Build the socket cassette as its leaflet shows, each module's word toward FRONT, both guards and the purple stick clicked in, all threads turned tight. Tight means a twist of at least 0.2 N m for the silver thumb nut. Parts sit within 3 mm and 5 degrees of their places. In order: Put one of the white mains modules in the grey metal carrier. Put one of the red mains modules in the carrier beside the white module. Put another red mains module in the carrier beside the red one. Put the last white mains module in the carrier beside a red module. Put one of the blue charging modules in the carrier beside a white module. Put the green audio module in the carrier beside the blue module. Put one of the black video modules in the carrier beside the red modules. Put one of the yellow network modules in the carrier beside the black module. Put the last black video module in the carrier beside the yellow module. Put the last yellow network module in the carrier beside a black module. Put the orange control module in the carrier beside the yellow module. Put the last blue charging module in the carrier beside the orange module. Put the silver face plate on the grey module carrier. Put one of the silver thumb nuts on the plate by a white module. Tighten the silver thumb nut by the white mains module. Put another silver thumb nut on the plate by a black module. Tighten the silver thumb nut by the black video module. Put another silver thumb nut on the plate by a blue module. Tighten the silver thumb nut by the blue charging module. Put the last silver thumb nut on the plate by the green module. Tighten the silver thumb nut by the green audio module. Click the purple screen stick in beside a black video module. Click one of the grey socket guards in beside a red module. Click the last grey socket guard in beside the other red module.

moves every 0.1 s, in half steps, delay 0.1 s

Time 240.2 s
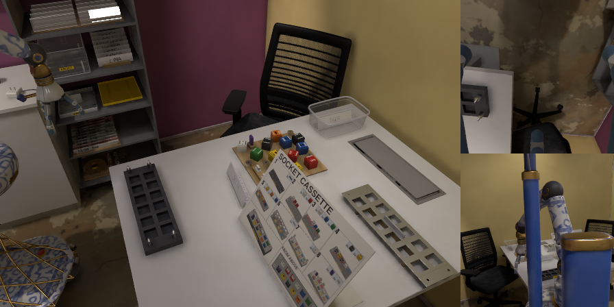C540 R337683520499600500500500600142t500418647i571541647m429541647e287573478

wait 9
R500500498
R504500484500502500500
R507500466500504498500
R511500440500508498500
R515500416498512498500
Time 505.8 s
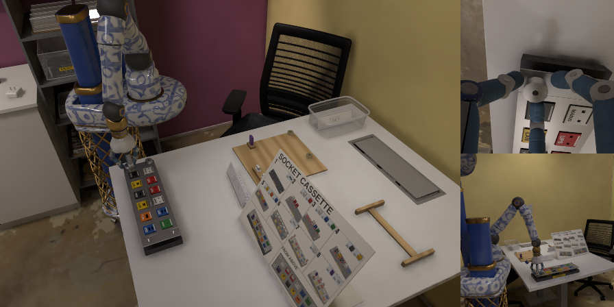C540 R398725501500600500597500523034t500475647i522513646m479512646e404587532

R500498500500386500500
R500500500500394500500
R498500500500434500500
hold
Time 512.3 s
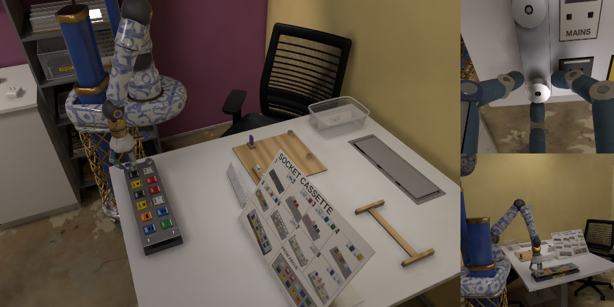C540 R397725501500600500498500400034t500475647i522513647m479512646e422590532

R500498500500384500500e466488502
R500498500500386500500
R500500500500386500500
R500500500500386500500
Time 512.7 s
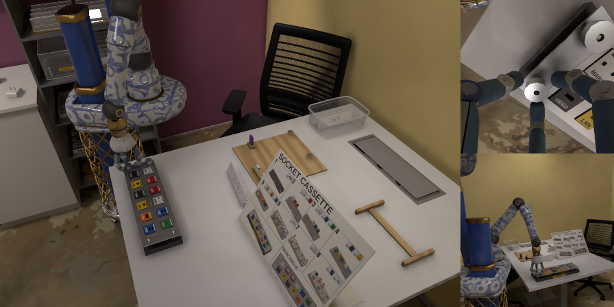C540 R397725502500600500575500434034t500475647i522513647m479512646e414588532

R500498500500386500500
R500498500500384500500
R500500500500386502500
R500500500500388502500
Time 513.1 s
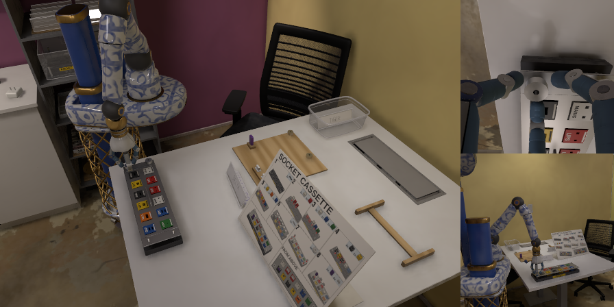C540 R397725501500600500599500512034t500475647i522513647m479512646e407587533

R500500500500386500500
R500500500500386500500
R500500500500394500500e478500501
R500498500500432500500
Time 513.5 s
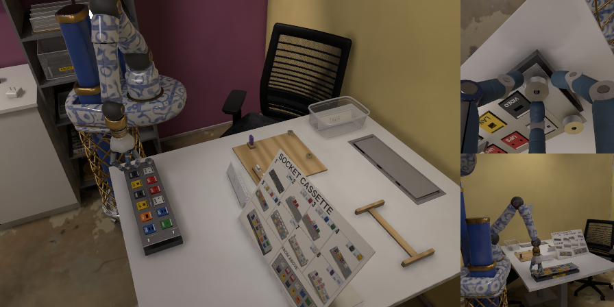C540 R397725501500600500558500582034t500475647i522513647m479512646e400587533

R500498500500476500500
hold
hold
Rt500505500i495497500m504498500
R500500500500504500500m508495500
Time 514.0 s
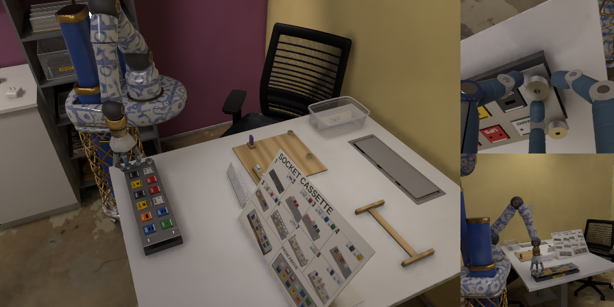C540 R397724501500600500549500587033t500475647i522513647m479512646e400587533

Rt500505500m504498501
R500500500500504500500t500505500i495497500m504498500
R500500500500504500500t500501500i497498500m501499500
R500500500500508500500t500504498i494497497m506497497
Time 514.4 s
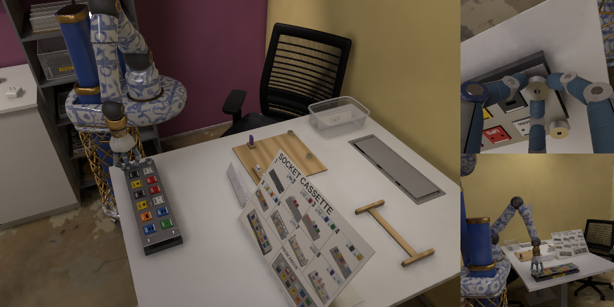C540 R397725501500600500551500586023t500480647i517510647m484510647e400587533

R500500500500522500500t500508496i490494494m510494495
R500500500500544500500t500510495i488493493m512493493
R500500500500576500500i488494494
R500500500500600500500t500510496i487494494m512492494
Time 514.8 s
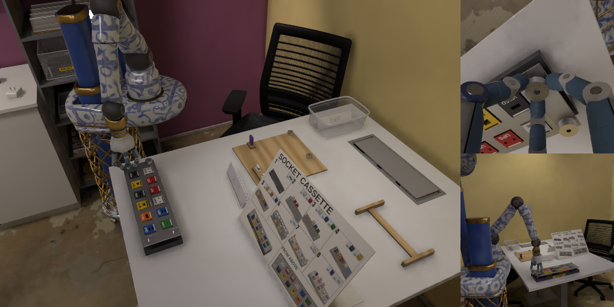C540 R397725501500600500576500565021t500481646i517509646m485509646e402587533

R500500502500614500500i486494493m512491493
R500498502500616500500
R500500502500616500500
R500500502500616498500
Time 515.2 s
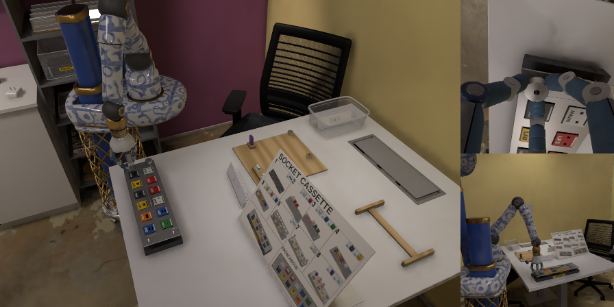C540 R397725501499600500599501485020t500481646i516509646m485509646e409587532

R500500502500618498500
R500500502500616500500e544508497
R502500502500616500500
R502500502500616500500
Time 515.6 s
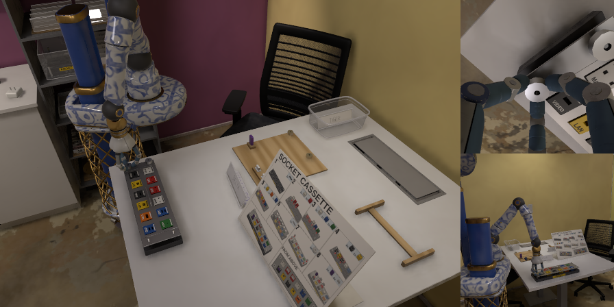C540 R397725501500600500553500415020t500482646i515509646m484509646e417589532

R500500502500618500500
R500500502500618500500
R500500502500616498500
R500500502500616498500
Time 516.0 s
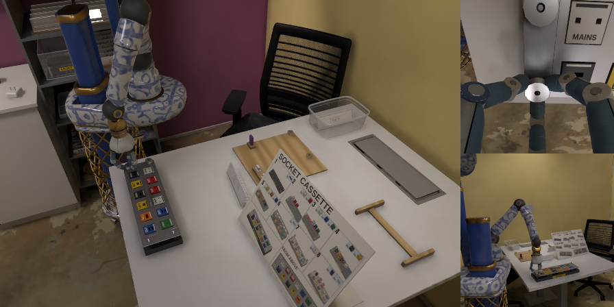C540 R397725501500600500469500405020t500482646i516509646m484509646e426592532

R500500502500616500500e548522501
R502500502500616500500
R502500502500618500500
R500500502500616500500
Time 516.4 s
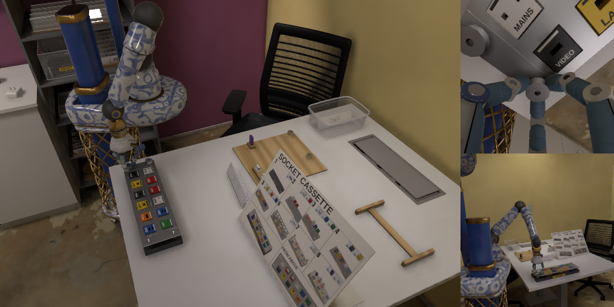C540 R397725501500600500408500462020t500482646i516510646m484510646e435596532

R500500502500616500500
R500500504500616500500
R500500504502616500500
R502500504502616500500
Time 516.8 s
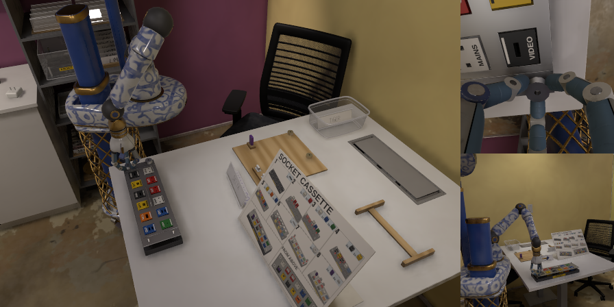C540 R397725501500600500411500545020t500482646i517509646m485509646e442601532

R502500502500616500500i485495493
R500500504500616500500
R500500504500616500500e532528500
R502500504502608500500
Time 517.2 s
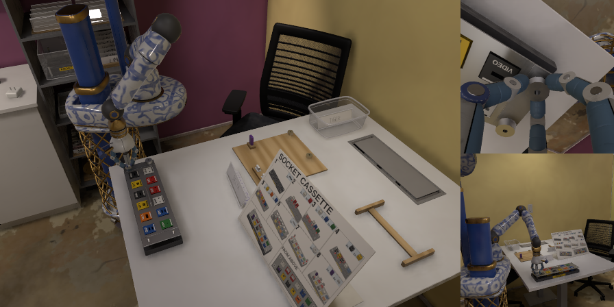C540 R397725501500600499477501597020t500481646i516509646m485509646e449606532

R502500502502568500500
R500500502502526500500
hold
hold
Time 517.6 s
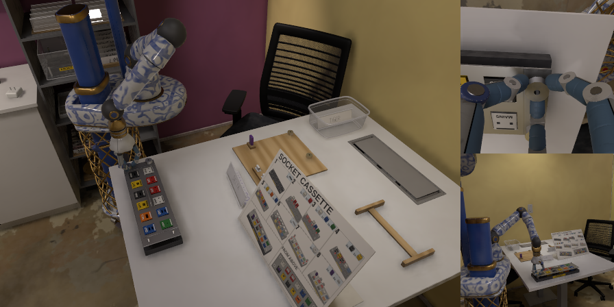C540 R397725501500600500508500600020t500481646i516509646m485509646e451608531

R502500502500496500500t500508496i489496495m509494495
R502500502500490500500t500503499i496499499m503498499
R500500502500464500500t500499500i501500500m499500500
R500500502500436500500t500499500i501501500m499501500
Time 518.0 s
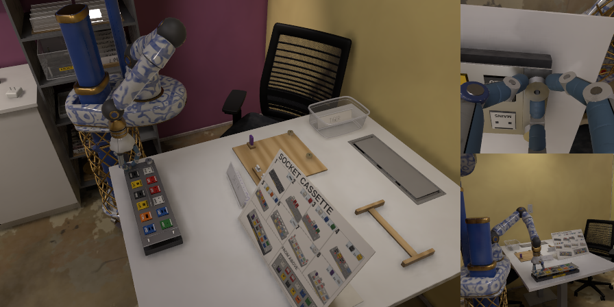C540 R397725501500600500497500600022t500480647i517510647m484509646e450607532

R502500502500410500500t500498500i502501500m499501500
R502500502500392500500t500498500i502501500m498502500
R500500502500386500500t500496500i504502500m496503500
R498500500500386500500i504502500m496502500e476482499
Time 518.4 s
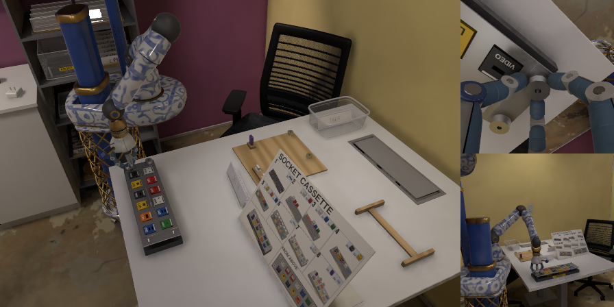C540 R397725501500600500430500572028t500477647i520512647m482511646e445603532

R500500500500384500500
R500498500500382500500m498501500
R500498500500382500500
R500500500500386500500i499500500
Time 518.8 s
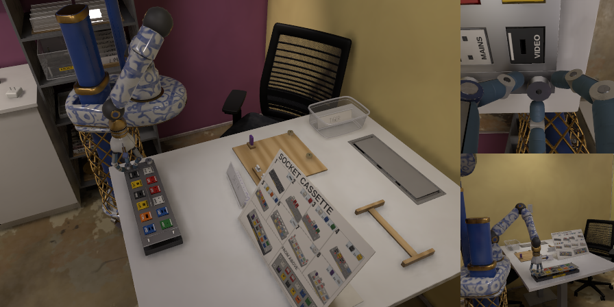C540 R397725502500600500400500494034t500475647i523513647m479512646e438598532

R500500500500386500500i499500500
R500498498500386500500
R500498498500384500500
R500500500500384500500
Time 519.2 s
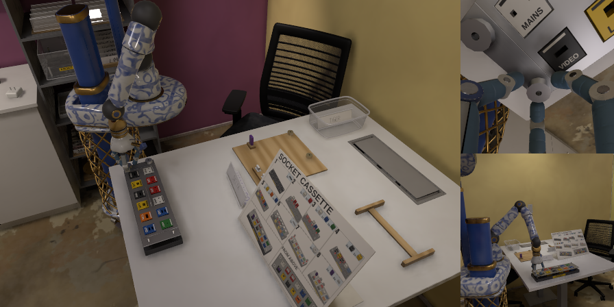C540 R397725501500600500438500421034t500475647i522513647m478513646e430593532

R500500500500384500500
R500498500500384500500
R500498500500386500500e468488500
R500498500500384500500
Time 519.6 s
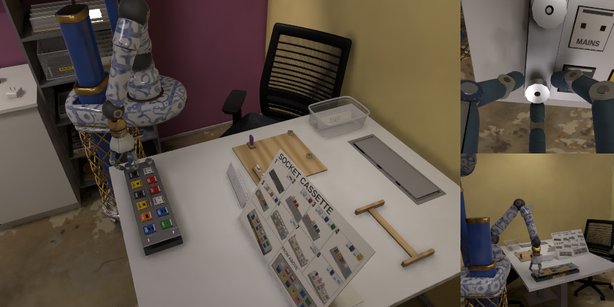C540 R397725501500600500520500402034t500475647i522513647m478513646e421590532

R500500500500386502500
R498500500500386502500
R500500500502384500500
R500500500502384500500
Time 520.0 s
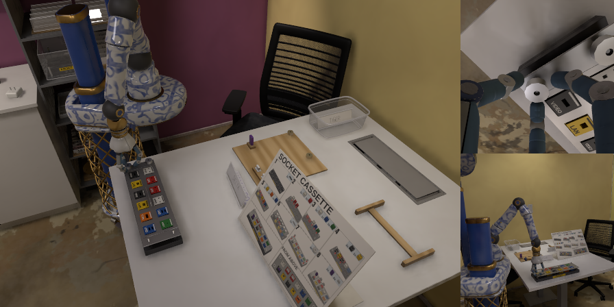C540 R397725502500600500587500450034t500475647i522513647m478513646e413588532

R500500500500384500500
R500498500500386500500
R500498500500386500500
R500500500500386500500
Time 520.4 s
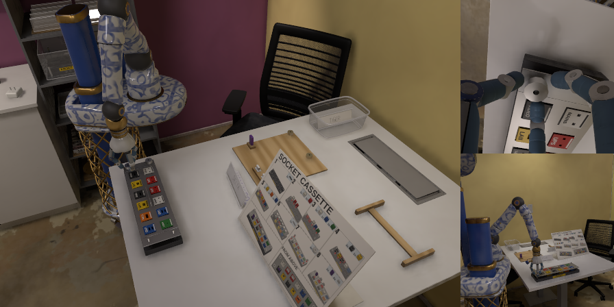C540 R397725501500600500594500533034t500475647i522513647m478513646e405587532

R500500500500386500500
R500500500500394500500
R500500500500434500500
hold
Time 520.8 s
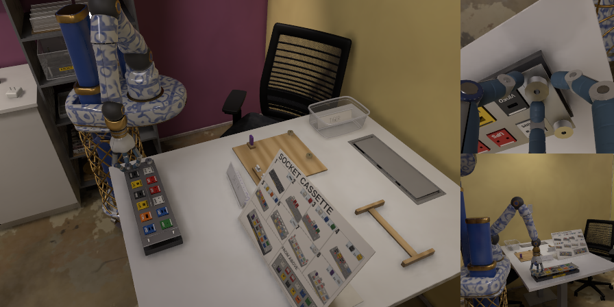C540 R397725501500600500550500587034t500475647i522513647m478513646e399587533

hold
hold
Rt500505500i496497500m504498500
R500498500500502500500m508495500
R500498500500504500500t500505500i496497500m505497500
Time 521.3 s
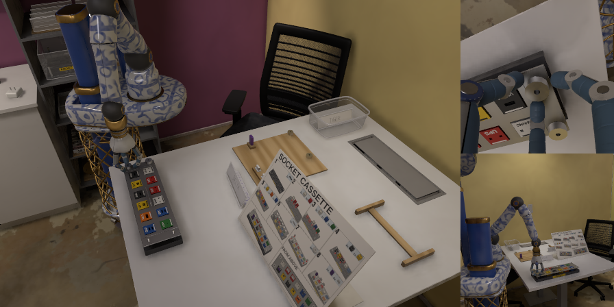C540 R397725501500600500549500587030t500477647i520512647m480512646e399587533

R500500500500504500500t500505500i495497500m504498500
R500500500500504500500t500501500m499500500
R500500502500508500500t500503499i497498499m503498499
R500500502500522500500t500507497i493496496m508495496
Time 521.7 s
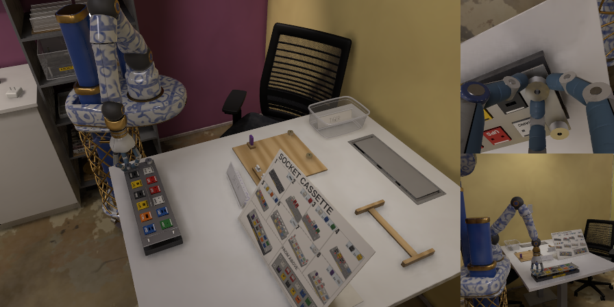C540 R397725501500600500552500586023t500480647i517510647m483510647e399587533

R502500500500544500500t500509496i491495495m511493495
R500500500500576500500m510494495
R500500502500602500500t500509496i490496495
R500500502500614500500t500510495i489495494m511493494
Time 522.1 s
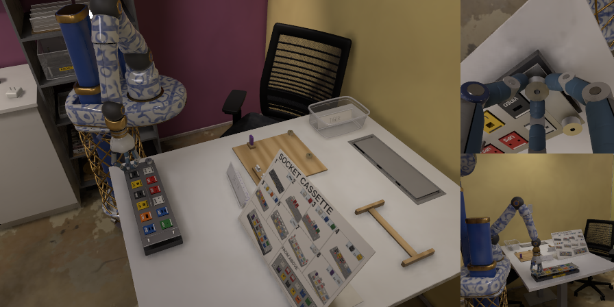C540 R397725501500600500583500556021t500481647i516509646m485509646e403587533

R500498502500616500500t500511495i488494494m512492494e540504500
R500498502500616500500i488494494m513492493
R500500502500616500500t500511495
R500500502500616500500
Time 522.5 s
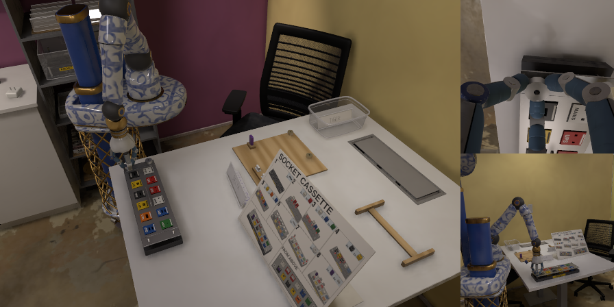C540 R397725501500600500597500475020t500481646i515509646m484509646e411588532

R502498502500616500500
R502498502500618498500
R502500502500616498500
R500500502500616500500e550514499
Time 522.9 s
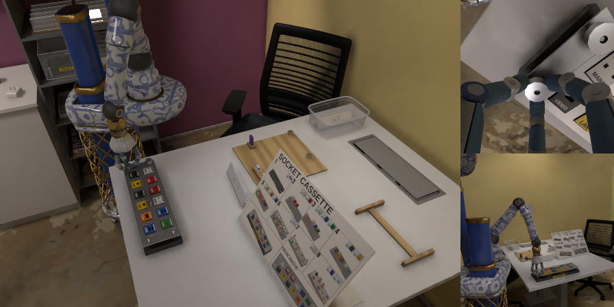C540 R397725501500600500543500410020t500481646i515509646m484509646e418589532

R502498502500618500500
R502500502500618500500
R500500502500618500500
R502500502500616500500
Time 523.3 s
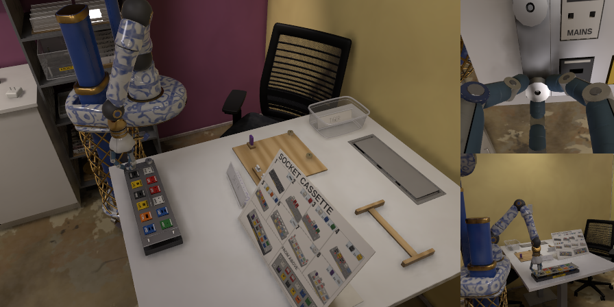C540 R397725501500600500459500409020t500482646i516510646m485509646e429593532

R502500502500616500500
R500500500500616500500
R500500500500616500500
R500500502500616500500
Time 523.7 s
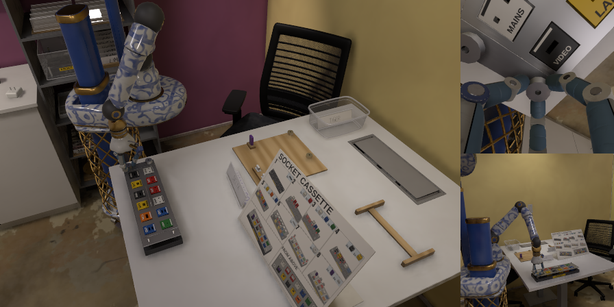C540 R397725501500600500404500471020t500482646i516510646m485510646e437597531

R500500502500618500500
R500500502500616500500
R500500502500616500500i486493493m512491493
R500500500500618500500
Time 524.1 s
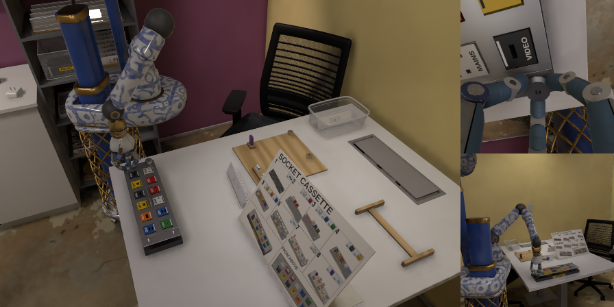C540 R397725501500600500416500555020t500481646i517509646m485509646e444602531

R500500502500618500500e532528500
R500500502500618500500
R500500502500610502500
R500500502500568500500
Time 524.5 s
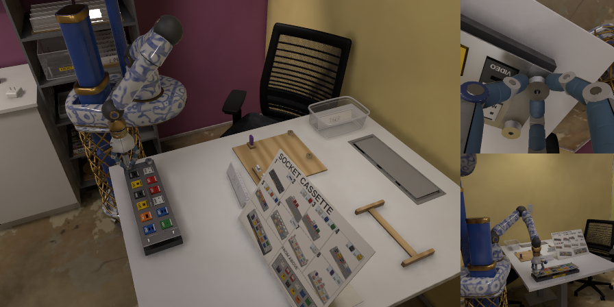C540 R397725501500600500487500599020t500481646i516509646m485508646e450607532

R498500502500524500500
hold
hold
R500500502500496500500t500508497i490495496m510495496
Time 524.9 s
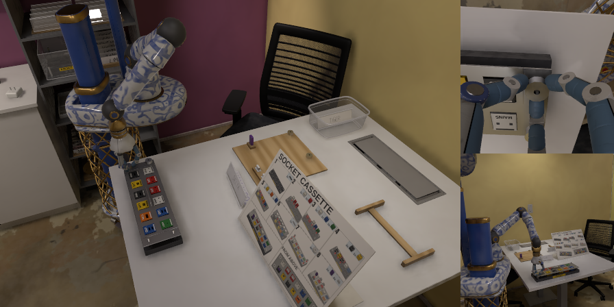C540 R397725501500600500508500600020t500481646i516509646m485508646e450608532

R500500502500490500500t500503499i497498499m503498499
R500500502502464500500t500499500i501500500m499500500
R500500500502436500500t500499500i501501500m499501500
R500500500500410500500t500499500i502501500m499502500e484486499
